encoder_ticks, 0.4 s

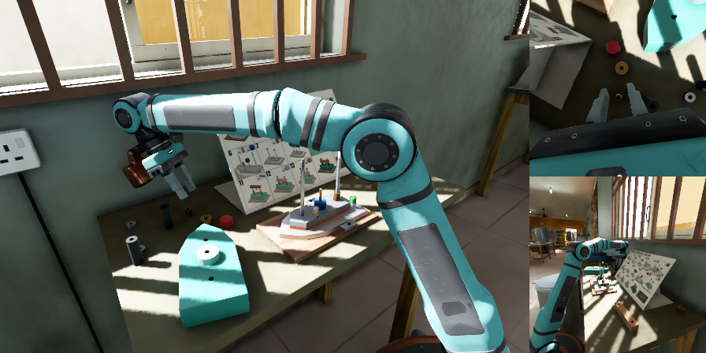R joints -43 23 69 -2 114 -4, 597 495 86, -31 -32 -90, -73 68 0, 33. Camera -101 584 448, 82 -37 -44, -43 -90 -5
1557,2311,2832,2029,3346,2002,33

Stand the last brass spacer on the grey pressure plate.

1560,2329,2820,2020,3333,1980,33
